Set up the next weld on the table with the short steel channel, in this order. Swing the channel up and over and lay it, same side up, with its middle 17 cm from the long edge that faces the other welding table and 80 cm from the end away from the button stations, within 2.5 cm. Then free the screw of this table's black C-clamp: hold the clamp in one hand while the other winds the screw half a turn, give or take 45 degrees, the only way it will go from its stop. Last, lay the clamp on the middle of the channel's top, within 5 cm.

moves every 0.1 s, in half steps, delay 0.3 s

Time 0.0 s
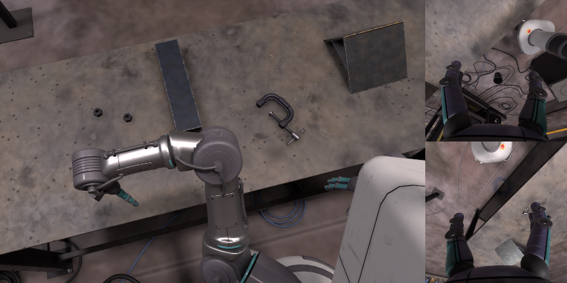C569 R574687291500600500414500551083t500450596i508549597m492549597e595637240 L447692295500600500586500448083t500550596i508451597m492451597e502646301

hold
E492499
E473496
E445492
E414488
E385484
E362481
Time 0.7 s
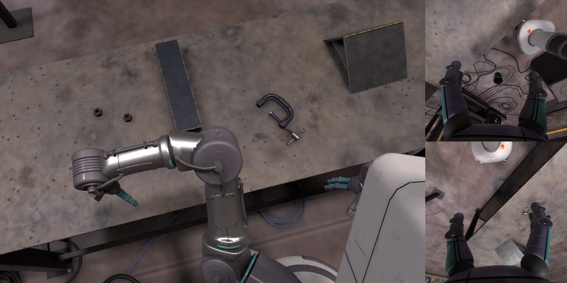C569 R574687291500600500414500551083t500450596i508549597m492549597e595637240 L447692295500600500586500448083t500550596i508451597m492451597e502646301

E348479
E342479
E345479
E357481
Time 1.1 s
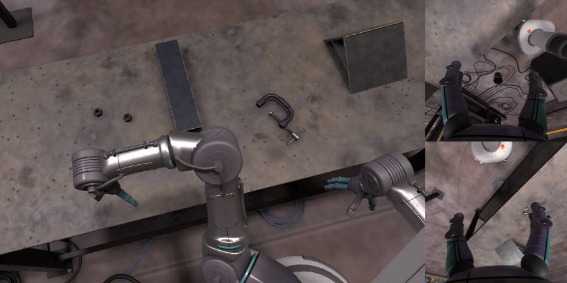C569 R574687291500600500414500551083t500450596i508549597m492549597e595637240 L447692295500600500586500448083t500550596i508451597m492451597e502646301

E377483
E404487
E437491
hold
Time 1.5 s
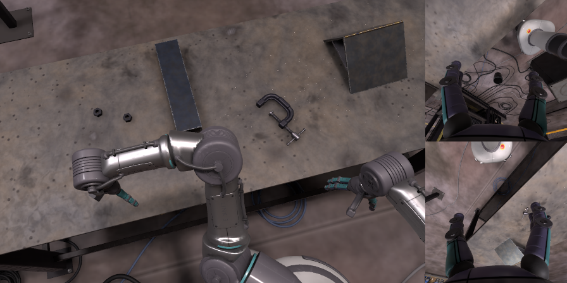C569 R574687291500600500414500551083t500450596i508549597m492549597e595637240 L447692295500600500586500448083t500550596i508451597m492451597e502646301

hold
hold
hold
hold
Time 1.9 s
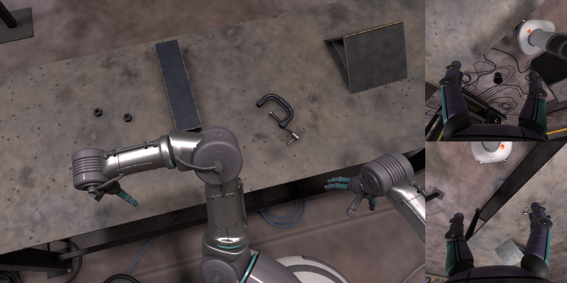C569 R574687291500600500414500551083t500450596i508549597m492549597e595637240 L447692295500600500586500448083t500550596i508451597m492451597e502646301

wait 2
E505501
E522504
E548508
E577513
E605517
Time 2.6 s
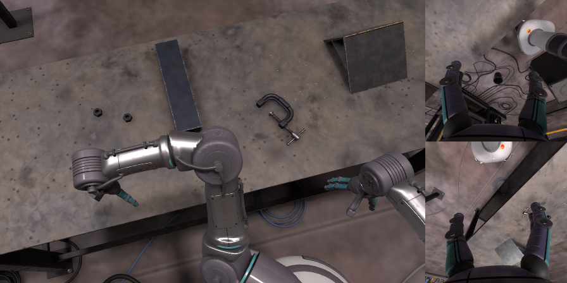C569 R574687291500600500414500551083t500450596i508549597m492549597e595637240 L447692295500600500586500448083t500550596i508451597m492451597e502646301

E630522
E648525
E660527
E665527
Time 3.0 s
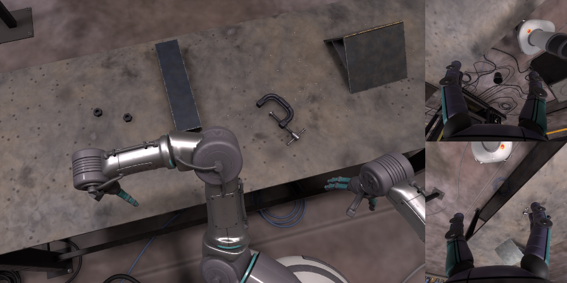C569 R574687291500600500414500551083t500450596i508549597m492549597e595637240 L447692295500600500586500448083t500550596i508451597m492451597e502646301

E664527
E654526
E638523
E616519
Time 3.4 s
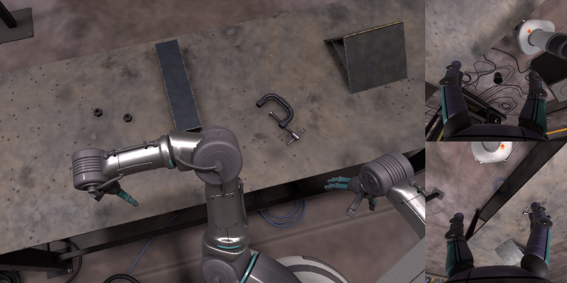C569 R574687291500600500414500551083t500450596i508549597m492549597e595637240 L447692295500600500586500448083t500550596i508451597m492451597e502646301

E589515
E559510
hold
hold
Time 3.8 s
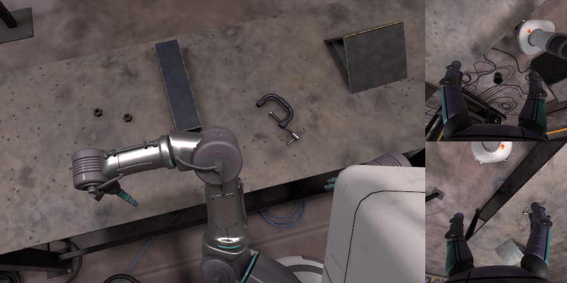C569 R574687291500600500414500551083t500450596i508549597m492549597e595637240 L447692295500600500586500448083t500550596i508451597m492451597e502646301

hold
hold
hold
hold
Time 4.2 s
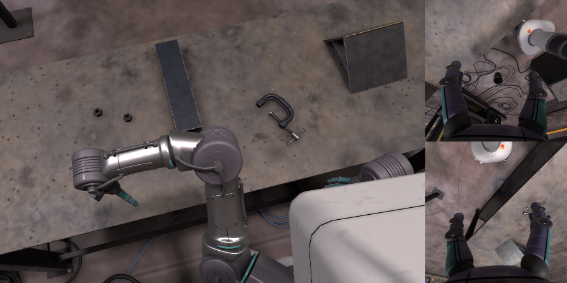C569 R574687291500600500414500551083t500450596i508549597m492549597e595637240 L447692295500600500586500448083t500550596i508451597m492451597e502646301

hold
R500502500 L500502500
R500512500e500514500 L500512500e500514500
R500526500e500528500 L500526500e500528500
R500538498e500538500 L500538500e500538500
R500548498e500542500 L500548498e500542502
R500552500e500544502 L500552498e500544502
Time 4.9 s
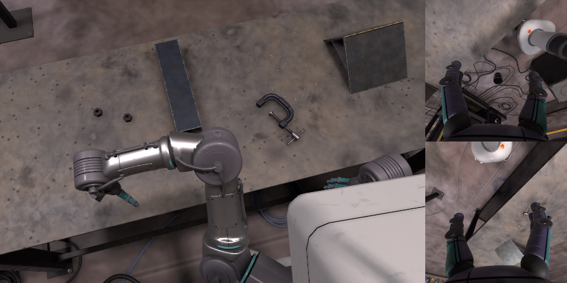C569 R574690291500600500414500551083t500450596i508549597m492549597e595640241 L447695295500600500586500448083t500550596i508451597m492451597e502649301

R500546500e500542502 L500544500e500542500
R500540500e500540500 L500538500e500540500
R500538500e500540500 L500538500e500540500
R500540500e500540500 L500542500e500540500
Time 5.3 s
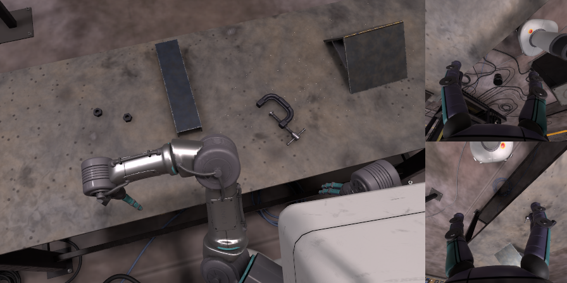C569 R574701291500600500414500551083t500450596i508549597m492549597e595649241 L447705295500600500586500448083t500550596i508451597m492451597e502659301

R500538500e500540500 L500540500e500540500
R500538498e500540500 L500538498e500540500
R500540498e500540500 L500538498e500540500
R500538500e500540500 L500538500e500540500
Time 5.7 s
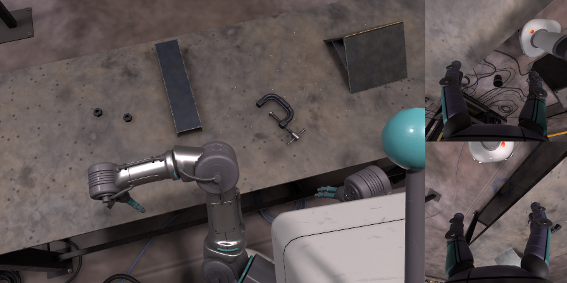C569 R574711291500600500414500551083t500450596i508549597m492549597e595658241 L447715295500600500586500448083t500550596i508451597m492451597e502668301

R500534500e500540500 L500534500e500538498
R500524500e498538498 L500524500e501536496
R500510500 L500510500
hold
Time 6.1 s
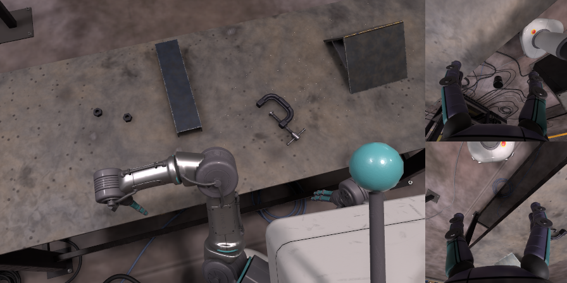C569 R574719291500600500414500551083t500450596i508549597m492549597e595667241 L447723295500600500586500448083t500550596i508451597m492451597e502676301

hold
hold
hold
L507502521504494499500
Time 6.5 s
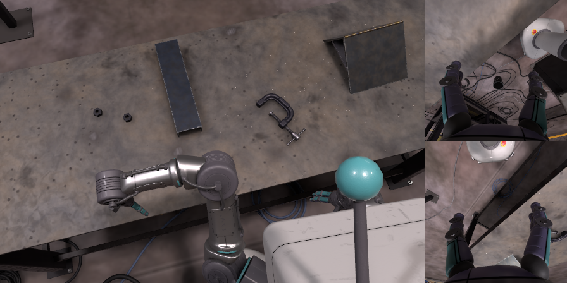C569 R574720291500600500414500551083t500450596i508549597m492549597e595669240 L447724295500600500586500448083t500550596i508451597m492451597e502679301

L513504547511488498500
L520506568516484499500
L526508581519480497500e524516516
L526508589521478497500e523520518
L526508593521478497500e522518514
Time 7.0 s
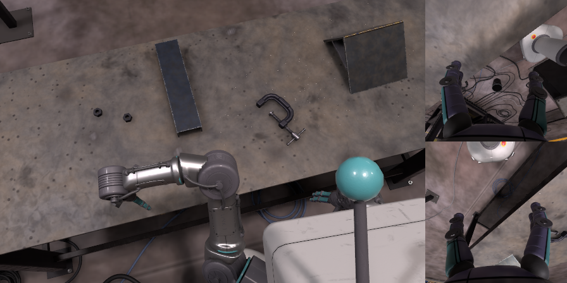C569 R574720291500600500414500551083t500450596i508549597m492549597e595669240 L449725302501600505589502454083t500550596i508451597m492451597e505680302

L528508593521478495500e522518512
L528506591521478495500e520520513
L528506591523476498500
L528508591523476498500
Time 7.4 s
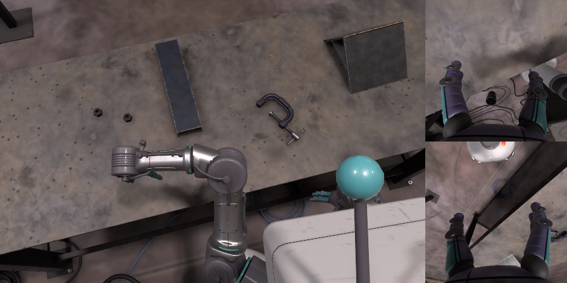C569 R574720291500600500414500551083t500450596i508549597m492549597e595669240 L455726322501598520595505469083t500550596i508451597m492451597e510684305

L526508591521478495500
L526508593521478495500e512526514
L528508593523476498500e514532516
L528508591521476497500e510532516
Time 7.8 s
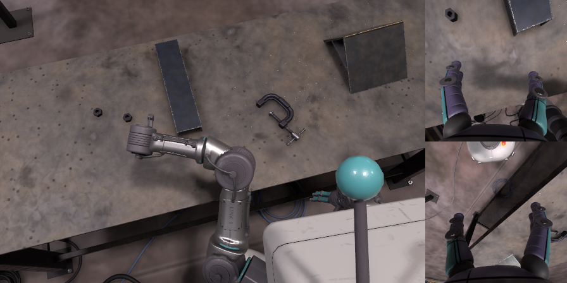C569 R574720291500600500414500551083t500450596i508549597m492549597e595669240 L461728345498593537599506490083t500550596i508451597m492451597e514688308

L528506591521478497500e504530515
L526508591523478498500e500532514
L526508589521478495500e494536515
L525506583519478495500
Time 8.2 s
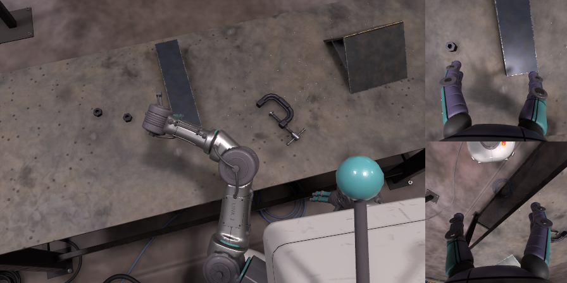C569 R574720291500600500414500551083t500450596i508549597m492549597e595669240 L467730366493586551600504508083t500550596i508451597m492451597e515695311

L520506566516484499500
L515504547512488498500
R500500498 L508500524
hold
